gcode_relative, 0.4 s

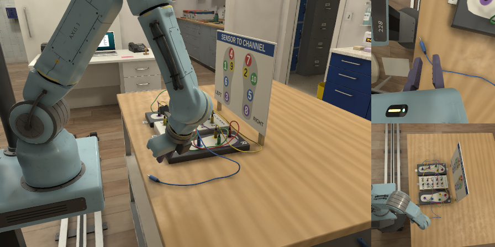R 369 -89 86, -19 44 -88, 92 40 0, 23. Base. Camera 204 -741 480, 29 87 -41, 95 -32 0

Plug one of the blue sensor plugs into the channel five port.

G91 G1 X-10.8 Y-7.9 Z-24.3 A6.4 B2.7 C6.7 S22.6
